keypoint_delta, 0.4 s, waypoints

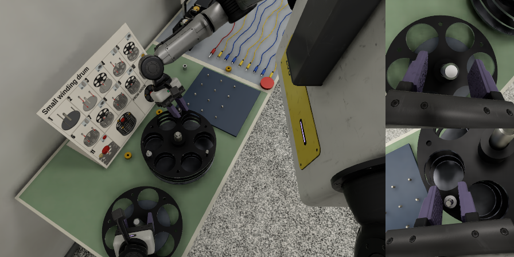R -50 745 458, 49 74 -46, -69 0 -72, 27. L -162 771 101, -12 70 70, 99 0 16, 63. Base. Camera 880, -1 89 46, 100 1 0

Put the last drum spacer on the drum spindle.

R505481582472502461442501478 L500500500 B500500500
